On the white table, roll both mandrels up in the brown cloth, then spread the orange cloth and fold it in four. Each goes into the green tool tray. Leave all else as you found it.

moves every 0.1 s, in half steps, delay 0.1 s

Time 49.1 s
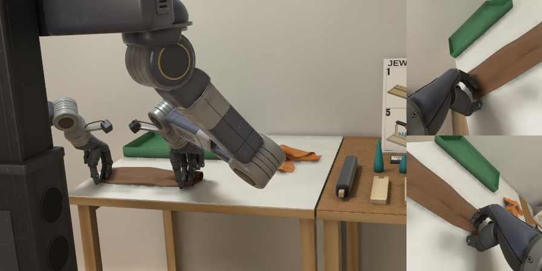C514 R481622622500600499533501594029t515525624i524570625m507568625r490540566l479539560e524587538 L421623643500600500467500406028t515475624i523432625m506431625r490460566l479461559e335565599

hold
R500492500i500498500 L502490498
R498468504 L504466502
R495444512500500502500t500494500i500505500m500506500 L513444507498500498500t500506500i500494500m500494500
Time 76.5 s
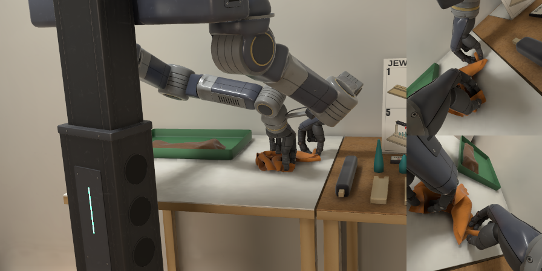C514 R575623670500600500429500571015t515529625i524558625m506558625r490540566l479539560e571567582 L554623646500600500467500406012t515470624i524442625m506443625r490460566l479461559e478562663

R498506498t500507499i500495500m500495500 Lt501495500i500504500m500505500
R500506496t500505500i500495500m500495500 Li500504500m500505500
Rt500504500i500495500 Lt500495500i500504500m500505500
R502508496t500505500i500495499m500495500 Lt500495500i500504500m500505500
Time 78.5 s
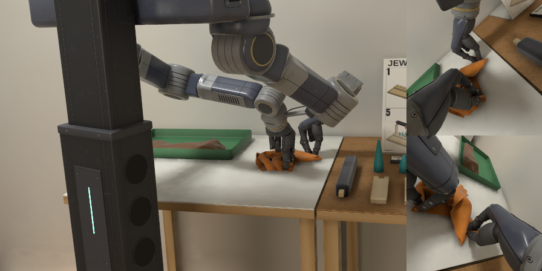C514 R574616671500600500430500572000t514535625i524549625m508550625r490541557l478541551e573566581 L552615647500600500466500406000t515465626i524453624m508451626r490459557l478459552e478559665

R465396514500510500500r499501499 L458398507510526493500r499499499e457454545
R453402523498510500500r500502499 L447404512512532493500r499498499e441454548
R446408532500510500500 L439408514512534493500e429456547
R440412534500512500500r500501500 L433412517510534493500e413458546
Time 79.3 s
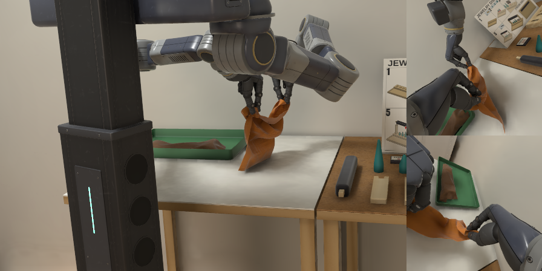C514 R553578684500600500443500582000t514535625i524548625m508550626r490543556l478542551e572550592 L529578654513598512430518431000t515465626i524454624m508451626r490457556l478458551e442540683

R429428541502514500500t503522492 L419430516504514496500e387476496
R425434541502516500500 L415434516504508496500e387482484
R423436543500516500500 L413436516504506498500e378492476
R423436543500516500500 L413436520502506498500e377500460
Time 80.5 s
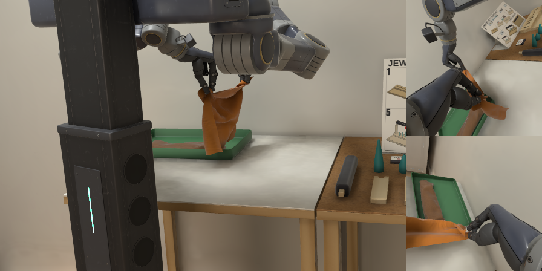C514 R532572696500600500461500592000t514536625i524548625m508550625r490543556l478542551e564547601 L505571658516598513425521437000t515465626i524453624m508451626r490457556l478458551e415545678

R557568456e537548453 L559572456494488506500
R561568456 L563570454495486508500
R565566455 L567568453495486508500e624532497
R565566453 L567568453492488507500e611534482
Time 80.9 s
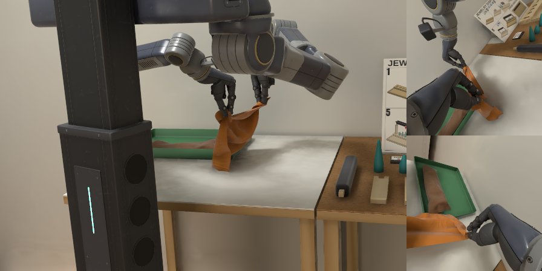C514 R545587687500600500461500592000t514536625i524548625m508550626r490543556l478542551e572558589 L517586649510599510430514430000t515465626i524453624m508451626r490457556l478458551e442552680

R563566454 L565568453492488507500e598536473
R563570454 L565570451494488506500e594538465
R565572453 L567572449494488504500e589536460
R567572453 L569570451494488504500
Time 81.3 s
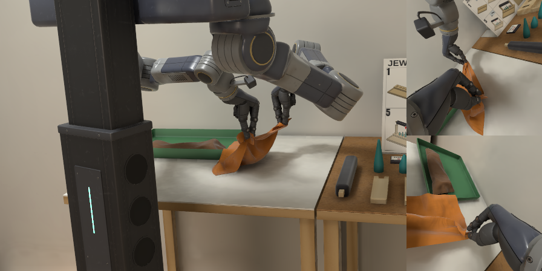C514 R560604676500600501461499592000t514536625i524548625m508550626r490543556l478542551e575567577 L533603638504600504437506423000t515465626i524453624m508451626r490457556l478458551e462559673

R565566455 L569566451494490504500
R559550460 L561558456494492502500
R550536462 L551550460496492502500e553516456
R542524469 L544544467e546510463
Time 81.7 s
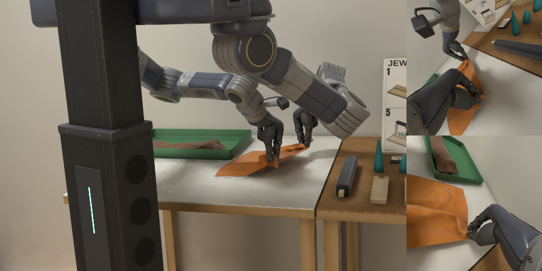C514 R574616667500600501461499592000t514536625i524548625m508550626r490543556l478542551e575573568 L546616629500600500442500418000t515465626i524454624m508451626r490457556l478458551e475565663

R536516473 L538538469e536510465
R531510478 L532532474e528510470
R525506480i497491496 L525526478e524506474
R513502489t502514495i499497499m498497497r500499501l501499501 L513516485t502484494i499500500m498504496r500501502l500501501
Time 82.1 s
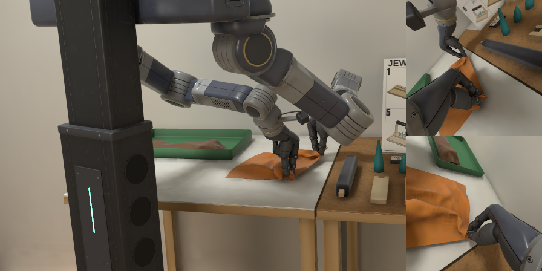C514 R580619662500600501461499592000t514536625i524548625m508550626r490543556l478542551e576575564 L553622624500600500443500418000t515465626i524454624m508451626r490457556l478458551e482567657

R504498496t501499498i500511501m500510499r500498505l500499503 L503506490t501500498i501487502m499490499r500501504l501503503
Rt501487499i500521501m499518500r500499506l501497506 L497504492t501512499i501477502m499480500r501503507l501502507
Rt501483500i501522500m499520500r500498508l501498507 L496504494t501516500i501481500m499481500r500501505l501501505
Ri499516500 L494504494i499479499m499484500l500500503
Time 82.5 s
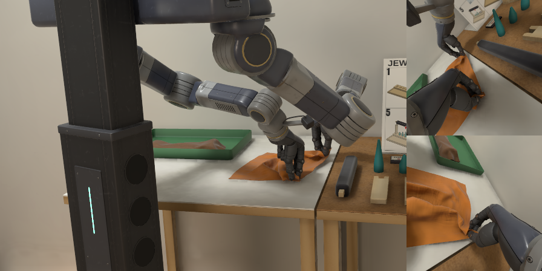C514 R582619661500600501461499592024t515527624i525566626m507566625r490541562l479539557e576574564 L554623622500600500443500418022t515473624i524438625m507434625r490460562l479461557e483567656

Rt500494500i499507499l500500502 L494504494i498483498m499493500r500500502l500500502
Rr500500502l500500501 L494502494t500504500i498487498r500500502
Rr500500501 L494502494i500496500r500500502
L493502492t500503500i501504502r500500502l501500501
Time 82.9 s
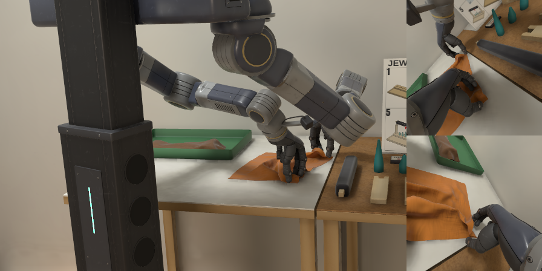C514 R582619662500600501461500592037t515521624i524572625m506573625r490540566l479539559e576574564 L553623622500600500443500418039t515478624i522421623m506428625r490459564l478461558e483567655

L493502492t500499500i501499502
L493502492t500492499i500500501m500503499
L493504492t501486497i500503499m500506498r500500497l500500498
Lt501484497i500506499m500507498
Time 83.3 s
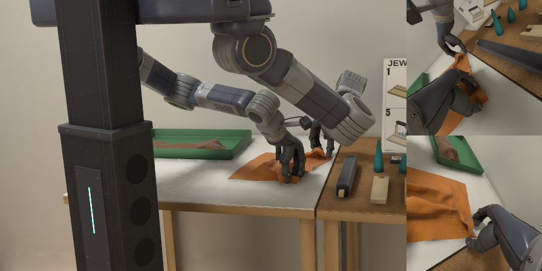C514 R582619661500600501461500592037t515521624i524572625m506573625r490540566l479539559e576574564 L552623620500600500443500418034t515475624i523422626m506429625r490459565l479461559e483568655

L496502496500500500500t501491498l501500497
Lt500498500i500502500m500502500r500500497l501499497
R498498500 Lt499503501m500500501
Lt499505502r500500497l500500498
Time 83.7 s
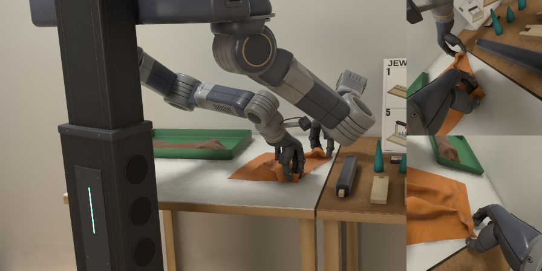C514 R582619662500600501461500592037t515521624i524572625m506573625r490540566l479539559e576574564 L552623620500600500443500418019t516464622i523427625m506434624r490459561l479460555e483568655

Lr500499498l500499498
Ll500499499
Lr500499500
L498496500t500502501r500500502l500501502
L496470500i500499501r500501503
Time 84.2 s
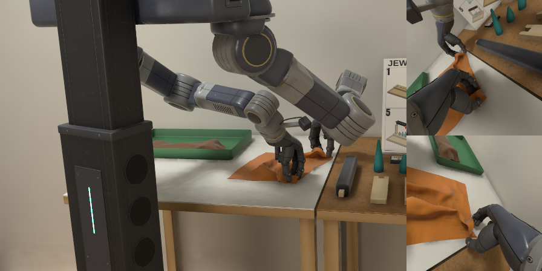C514 R582619662500600501461500592037t515521624i524572625m506573625r490540566l479539559e576574564 L552623620500600500443500418023t515468624i523426625m506434624r490459560l479459554e483568655

R498492498 L490440505t500502501m500499501r500500502l500500502e503476516
R496462496 L479434511500502500500t500504500m500497501r500500502l500500502e494474524
R493436492t500498500i500502500m500502500 L463444519500504500500t500508500m500494501r500500502l501501502e476480534
R489444487498510500500 L436456530500508500500t500510500m500493500l501501503e449488548
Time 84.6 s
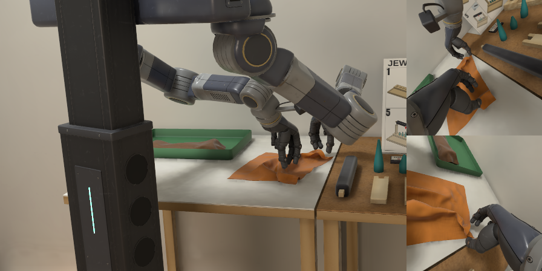C514 R581610661500600501462499592038t515520624i524573625m506574625r490540566l479539559e578572563 L546610623500600500441500419032t515475624i523425626m506430625r490459563l479461557e481563660

R485466481498520500500 L413466544500510500500r500500502e422494558
R478484471500528500500 L401482551500508500500m500497500r499500502l500500502e400498557
R471490462500532500500 L399494551500508500500e389496550
R467492454500534500500e491526453 L413502542500508502500r500501501e396494539
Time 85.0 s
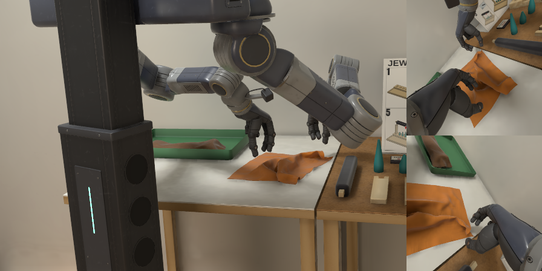C514 R576607654500600500483500599040t515519624i524574625m506575625r490540566l479539559e577576556 L526606634501600500435500424040t515480624i523425626m506426625r490459565l479461559e460562672

R466494450500534500500 L434510533500508502500e414492526
R466496450500536500500 L459532519r500500501e441500512
R466498450498536502500 L481550509
R466498450498534502500 L492536503
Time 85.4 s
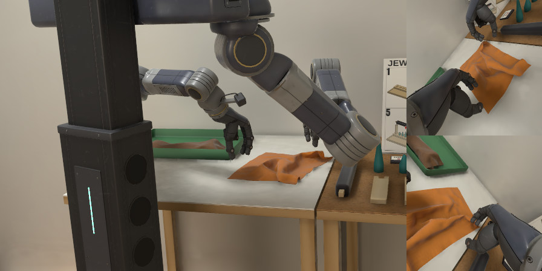C514 R570606644500600500506500600040t515519624i524574625m506575625r490540566l479539559e572583546 L518613638500600500433500425040t515480624i523425626m506426625r490460566l479461560e446563675

R469500452500534500500 L498512500
R466500450500534500500
R464500448498534500500
R467500452498534500500
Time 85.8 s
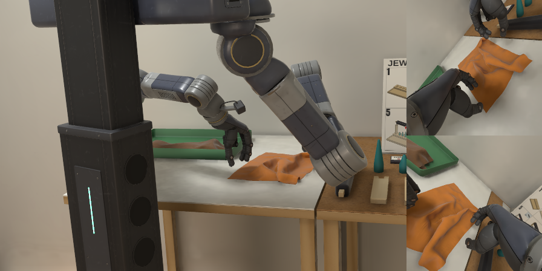C514 R562606632500600500535500594041t515519624i524574625m506575625r490540566l479539559e563591540 L518614638500600500433500425040t515480624i523425626m506426625r490460566l479461560e446563675

R471502456498534500500
R475502462498532500500e463520491
R480508469500528500500e467516490
R486530477500518498500e458518479
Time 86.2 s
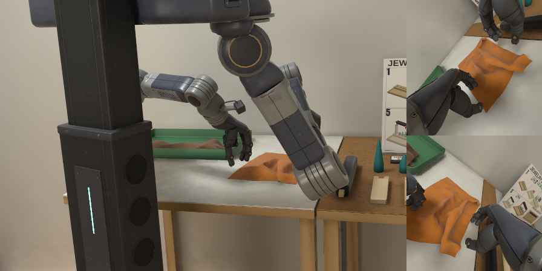C514 R558607626500600501554500584041t515519624i524574625m506575625r490540566l479539559e554596537 L518614638500600500433500425040t515480624i523425626m506426625r490460566l479461560e446563675

R489550485
R493536492
hold
hold
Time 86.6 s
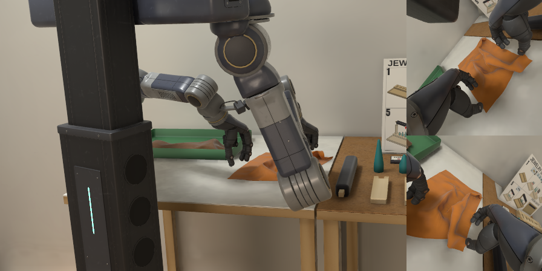C514 R556614624501600500556499583041t515519624i524574625m506575625r490540566l479539559e546599532 L518614638500600500433500425040t515480624i523425626m506426625r490460566l479461560e446563675

hold
R498500498
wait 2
L498500500
hold
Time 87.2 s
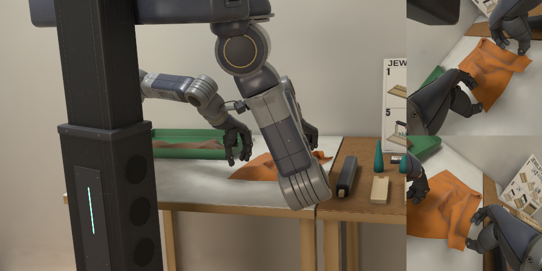C514 R556614624500600500556500583041t515519624i524574625m506575625r490540566l479539559e547599532 L518614638500600500433500425040t515480624i523425626m506426625r490460566l479461560e446563675

hold
hold
R498512494500488500500 L498512498500510500500
R495526490500478500500 L496526498500518500500
R495532490500478500500 L496530498500516500500
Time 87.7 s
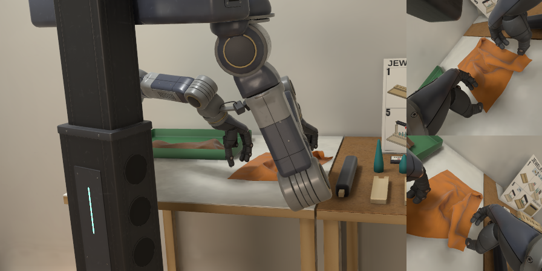C514 R556616623500600500551500586041t515519624i524574625m506575625r490540566l479539559e546599529 L518616638500600500430500429040t515480624i523425626m506426625r490460566l479461560e443563676

R496530494500484500500 L498530498500512500500
R498528498500492500500 L498530498
R498524498 L498526498e498504498
R500514498 L498516500
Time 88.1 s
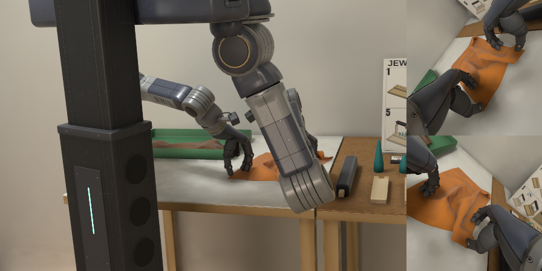C514 R556623623500600500542500591040t515519624i524574625m506575625r490540566l479539559e546597524 L518623638500600500425500434040t515481624i523426625m506426625r490460566l479461560e441563675

hold
hold
Rm500500501 Li501500500
Rt500500501i500500501 Lt500496500i501504500m500504500
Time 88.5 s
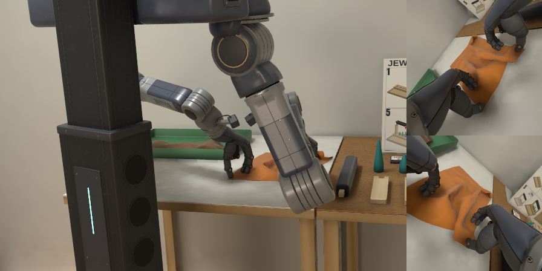C514 R556623622500600500542500591040t515519624i524574625m506574625r490540566l479539559e546597524 L518623638501600500425500434040t515481624i524426625m506426625r490460566l479461560e441563675

L498508498t500495500i500505500m500505500
Rt500500501 L498506498i500505500
Lt500496500i500505500m500505500
Lt500496500i500505500m500505500
Rt500499500 Lt500496500i500505500
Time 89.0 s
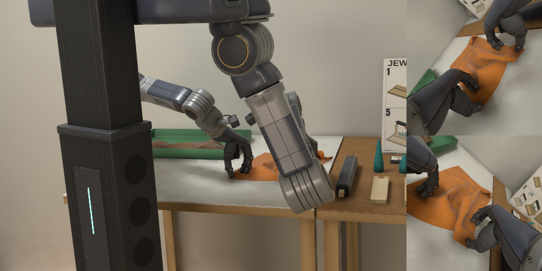C514 R556623622500600500542500591040t515520625i524574626m506574625r490540566l479539559e546597524 L518623638500600500425500434029t515477624i524433625m506433625r490460566l479461560e441563675

L498504498t500495500i500505500m500505500
Ri500500499 Lt501495500i500505500m500505500
L498506500t501495500i500505500m500505500
Lt501495500i500505500m500505500
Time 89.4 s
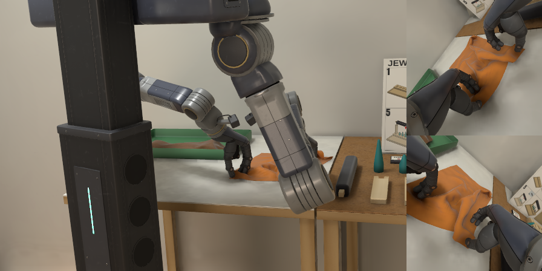C514 R556623622500600500542500591040t515519625i524574625m506574625r490540566l479539559e546597524 L518623638500600500425500434020t514473624i524438625m506438625r490460566l479461560e441563676

Lt500495500i500505500m500505500
Lt500495500i500505500m500505500
Lt500495500i500505500m500505500
Lt500495500i500505500m500505500
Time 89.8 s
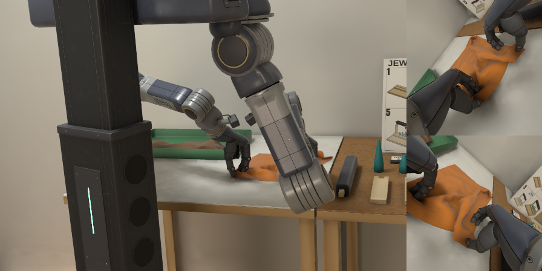C514 R556623622500600500542500591040t515519625i524574625m506574625r490540566l479539559e546597524 L518623638500600500425500434009t515469625i524444625m506444625r490460566l479461560e441563676

L498504498t501494500i500505500m500505500
Rm501501500 Lt501494500i500506500m500505500
L500506498t500494500i500506499m500505500
Lt500493500m500505500
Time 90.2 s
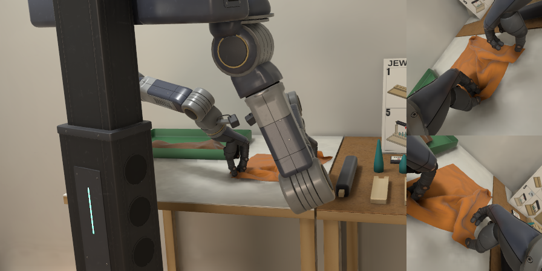C514 R556623622500600500542500591040t515519625i524574625m507574625r490540566l479539559e546597524 L518623638500600500425500434000t515464625i524450626m506450626r490460566l479461560e441563676

Rm500501500 Lt501493498i499503499m500503499
L498506498t502484495i497507497m499507496r500500498l500500498
Lt502478492i496510496m499510494r500500497
Lt502477492m499511495l501500497
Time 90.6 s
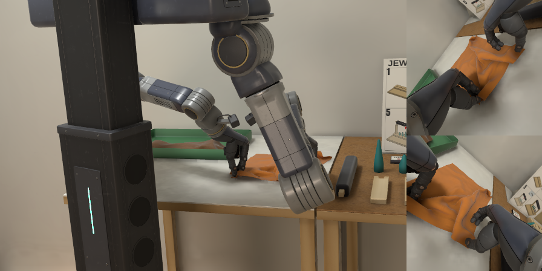C514 R556623622500600500542500591040t515520625i524574625m507575625r490540566l479539559e546597525 L518623638500600500425500434000t514464625i524452625m507451626r490460565l478461558e442563676

Rt499498499m499501500 Lr500500497
Lr500500497l501499497
hold
R500504498500500500500t500499500 Lr500500497l500500498
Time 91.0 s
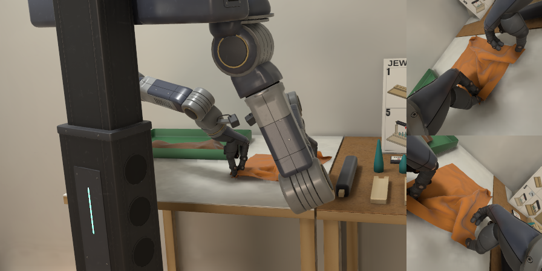C514 R555623622500600500542500591041t515519623i524574625m506575625r490540566l479539559e546597524 L518623638500600500425500434000t515464626i524452625m508451626r490460561l479460555e441563676

Rt501505500i500498500m500498500r500500499l500500499 Ll500500498
Rt501511499i500496500m500495499r500500497l500500497 L498498500r500499497l500500498
Rt501515498i499494499m500493499l501500497 L490490507500504500500l500499498
Rt501511498r500500497 L483482515500508500500r500499498l500499498
Rt500504500i500497500r500500497l501501498 L477482522500510500500r500499498
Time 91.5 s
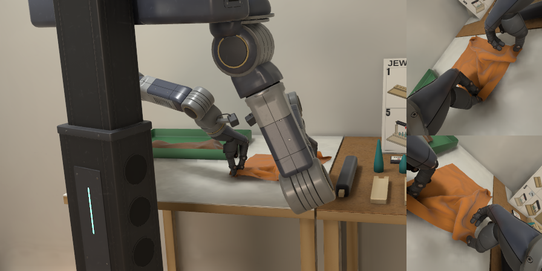C514 R556623623500600500542500591025t516530622i523570624m506569624r490540563l479539557e546597524 L517622639500600500424500435000t515464626i524452625m508451627r490459558l478460552e438561677

Rt500498501m500499501l500500498 L474488524500510500500l500499499
Rt499496502m500500501r500500497l500500498 L474494530500510500500r500499499e451464509
Rr500501498l500501498 L474496534500512498500r499499499e448456508
Rt500497501l500501499 L473498540500512500500
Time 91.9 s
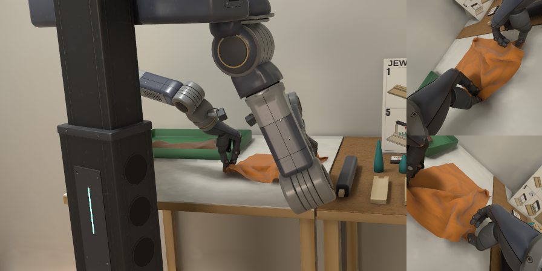C514 R556623623500600500542499591022t515530623i523568624m506568624r490540560l479539554e546597524 L511619646500600500419500441000t515464626i524452625m508451627r490458556l478458551e427553679

Rr500501501l500500501 L475498540500510500500
Rt500497501r500500502l500500502 L484498525500506500500r500499500
Rt500496501i500500501r500500503l500499503
L500500498
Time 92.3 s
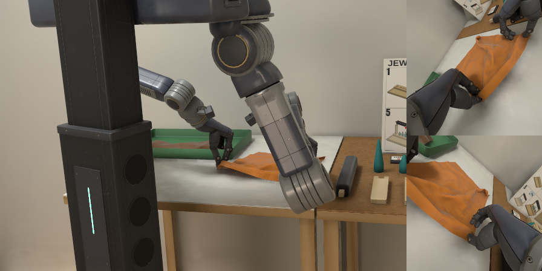C514 R556623623500600500542500591023t515530623i523568625m506568624r490541561l479540555e546597524 L507619652500600500415500447000t515464626i524452625m508451627r490457556l478458551e420547679

Rr500500502
Rl500500501
Rr500500501
Rr500500501l501500501 L502500500
hold
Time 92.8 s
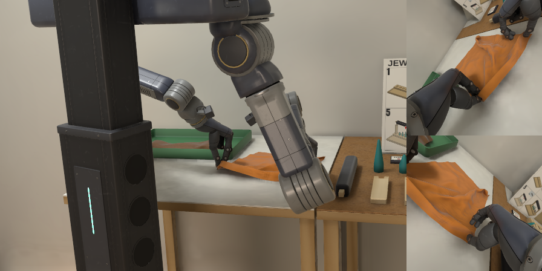C514 R556623623500600500542500591024t515528624i523567625m506568625r490541564l479539557e546597524 L507619652500600500415500447000t515464626i524452625m508451627r490457556l478458551e420547679

L502500498
Rl500500501
Rr500500501
hold
R500506498t500502500i500498500m500498500
Rt500508498i500495499m500495499r500500498l500500498
Rt501514496i499492498m500493498r500500497
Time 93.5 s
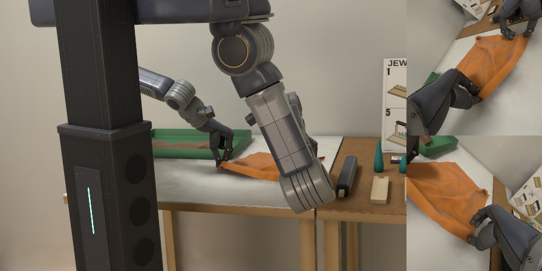C514 R556623623500600500542499591023t515529624i523567625m506567625r490541565l479539559e546597524 L508619652500600500415500447000t515464626i524452625m508451627r490457556l478458551e421547679

Rt501514496i499492498m500493498l501500497
R500506498m500495499r499500497
Rt500505499i500497500m500496500r499500497l501501498
Ri500498500m500497500l500500498
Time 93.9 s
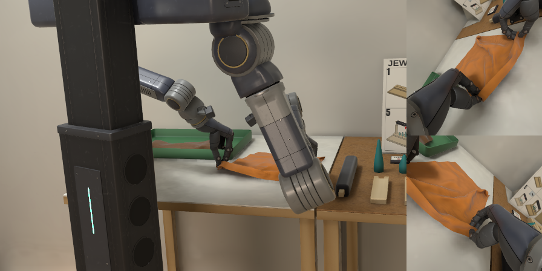C514 R556624623500600500542499591001t516542620i522558623m506559623r490541561l479539555e546597524 L508619652500600500415500447000t515464626i524452625m508451627r490457556l478458551e420547679

Rt500504499i500497500m500497499r500501497l500500498
Rt500505499i500496500m500497499l500500498
Rm500497499r500501497l500501498
Rt501506498i500496499m500497499
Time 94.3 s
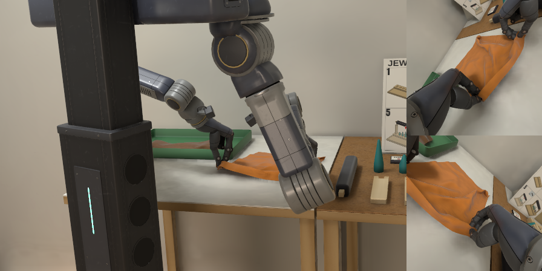C514 R556623623500600501542499591000t516543621i523557624m506557623r490541558l479540553e546597524 L508619652500600500415500447000t515464626i524452625m508451627r490457556l478458551e420547679

Ri500495499m500496499r500501498l500501499
R500480500t501507498l500501499 L502484502
R504440504r500501499 L507462508
R511414511t501508498m500496499l500501499e538494554 L511444515e507454512
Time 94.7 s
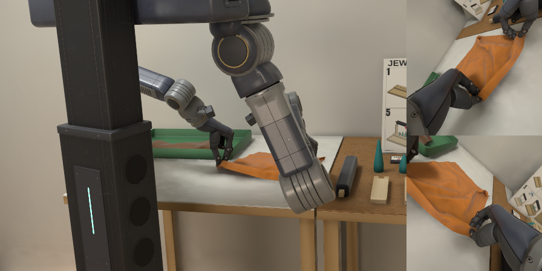C514 R556618623500600500542500591000t516543621i524556624m506556623r490542556l478541551e547598528 L508616653500600500415500447000t515464626i524452625m508451627r490457556l478458551e421545680

R513412517500502500500i499494498m500495499e566478560 L515436521e509444511
R520416527500504500500t501508497e581464565 L522430529500498500500e509440509
R526420534t501509497e583452568 L527426536e509440507
R531422540500502500500i498493498m499494498e577446569 L533424544500498500500e510438503
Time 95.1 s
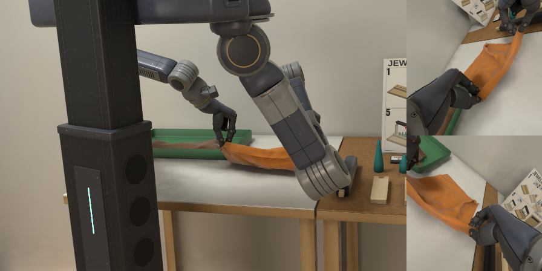C514 R561600629500600500544500590000t516543622i524556624m507555624r490543556l478542551e563591541 L513601660500600500416500446000t515464626i524452625m508451627r490457556l478458551e422532682

R533424546500504500500e565442570 L538422550e512440501
R536426550t501510496e555440566 L540422555500498500500e514446499
R538428552502504500500m500494497e546438561 L540424559e516454499
R540432551i499493497 L542428559500498498500e518466499
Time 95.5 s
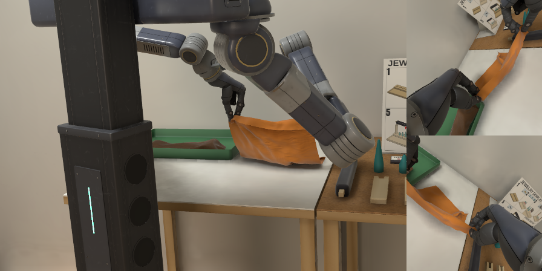C514 R569583640500600500546500589000t516543622i523556625m506555624r490543556l478542551e576577556 L522584672500600500417499445000t515464626i524452625m508451627r490457556l478458551e425520682

R540436551500502500500 L544430559e526470498
R540440551500504500500 L542436557502498500500
R540444553 L542442557502498500500
R542448553502504500500 L544446559500496500500
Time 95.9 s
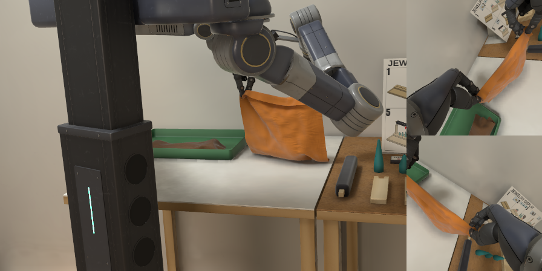C514 R578570652500600499548501588000t516543622i524555625m507555624r490543556l478542551e581565568 L532570685500600500417500444000t515464626i524452625m508451627r490457556l478458551e431515682

R544448555502504498500 L544448563e544490501
R544450557502504498500 L547450565e548488499
R544454557502506500500 L549452567502498498500
R546456559 L551456569502496498500
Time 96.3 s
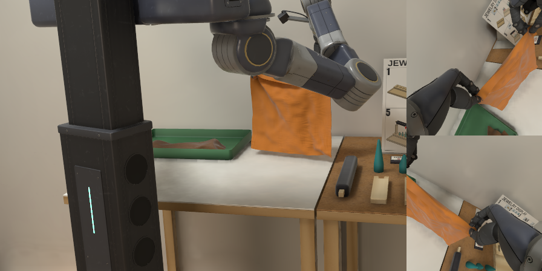C514 R588560665499600500551501586000t516543622i524555625m507555624r490543556l478542551e582553578 L543560699500600499418500442000t515464626i524452625m508451627r490457556l478458551e442513682

R546458561500504498500 L551460571
R533470546 L538472552
R515488519502502498500 L513488521
L498496502502498500500
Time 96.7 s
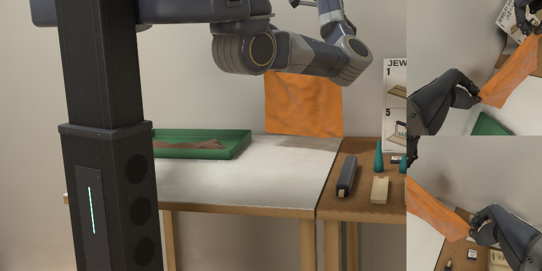C514 R595554675500600499552501585000t516543622i524555625m507555624r490543556l478542551e580543585 L551554710500600499419500441000t515464626i524452625m508451627r490457556l478458551e452514680

R498498494
R498498496 L498498496
hold
hold
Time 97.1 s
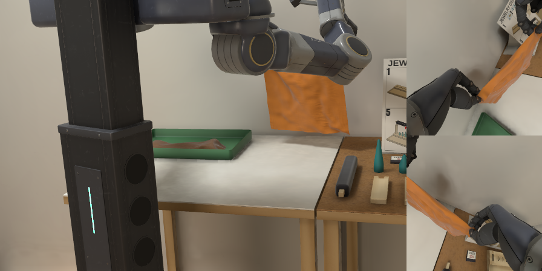C514 R595554674500600500553500585000t516543622i524555625m507555624r490543556l478542551e580544585 L550554710500600500419500441000t515464626i524452625m508451627r490457556l478458551e452513680

R498502500
hold
hold
R500498496
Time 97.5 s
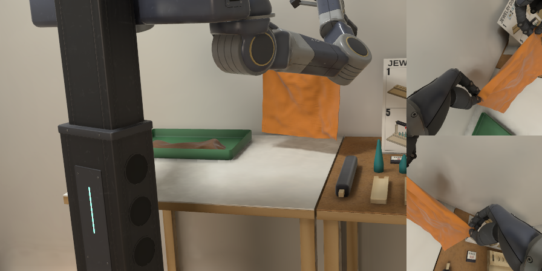C514 R595554675500600500553500585000t516543622i524555625m507555624r490543556l478542551e580544585 L550554710500600500419500441000t515464626i524452625m508451627r490457556l478458551e452513680

hold
hold
hold
hold
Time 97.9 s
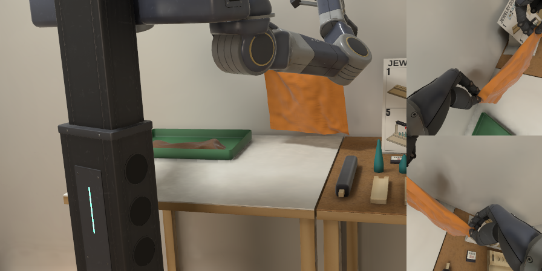C514 R595554674500600500553500585000t516543622i524555625m507555624r490543556l478542551e580544585 L550554710500600500419500441000t515464626i524452625m508451627r490457556l478458551e452513680

R498498498
hold
hold
R485530479e507526479 L485530479e484508505
